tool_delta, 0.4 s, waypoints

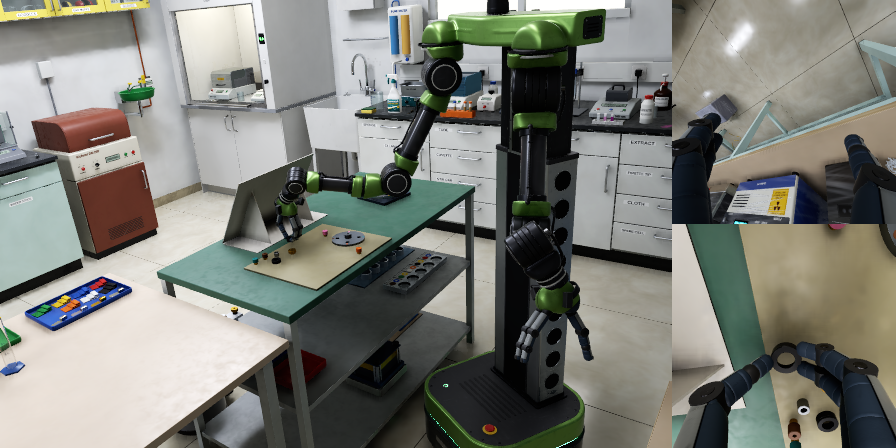R -247 803 1928, 0 100 0, 76 0 -64, 24, tips 0 -20 145, 12 21 146, -12 21 146. L 385 722 983, -12 93 -35, 97 19 16, 126, tips 0 75 145, 12 -74 147, -12 -74 147. Base. Camera 848, -4 37 93, 100 9 0

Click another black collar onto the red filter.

R671496489500500522486t500509497i500492498m500494498 L500500500 B500500500
